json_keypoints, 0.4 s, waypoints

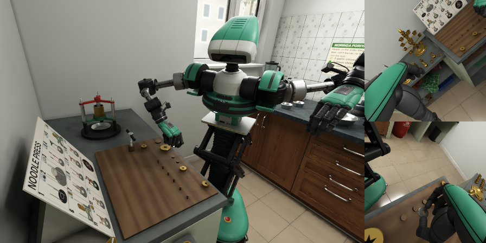R 397 -109 82, 1 0 -100, -10 100 0, 9, tips 18 29 107, 18 63 108, 6 44 66, -10 41 58, -21 40 53. L 322 412 321, 1 0 -100, -87 50 -1, 96, tips 15 12 123, 21 -106 124, 4 -106 125, -13 -107 122, -28 -104 102. Base. Camera 1003 339 539, -77 -51 -39, -57 82 5
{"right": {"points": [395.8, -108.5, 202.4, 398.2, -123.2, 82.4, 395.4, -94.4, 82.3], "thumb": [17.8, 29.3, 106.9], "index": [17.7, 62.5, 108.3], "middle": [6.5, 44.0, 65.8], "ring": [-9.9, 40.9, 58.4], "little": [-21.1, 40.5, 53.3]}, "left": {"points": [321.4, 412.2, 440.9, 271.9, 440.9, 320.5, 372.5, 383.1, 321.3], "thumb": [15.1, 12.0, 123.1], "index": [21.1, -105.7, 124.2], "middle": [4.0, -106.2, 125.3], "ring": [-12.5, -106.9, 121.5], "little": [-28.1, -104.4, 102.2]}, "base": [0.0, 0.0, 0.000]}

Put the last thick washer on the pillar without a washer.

{"right": {"points": [393.5, -204.3, 248.9, 392.4, -214.4, 129.0, 395.0, -194.6, 128.9], "thumb": [17.6, 34.4, 104.0], "index": [19.0, 55.2, 105.1], "middle": [6.5, 44.0, 63.5], "ring": [-9.9, 41.5, 57.1], "little": [-21.4, 41.8, 51.4]}, "left": {"points": [321.0, 411.6, 441.3, 271.6, 440.3, 320.9, 372.2, 382.6, 321.7]}}
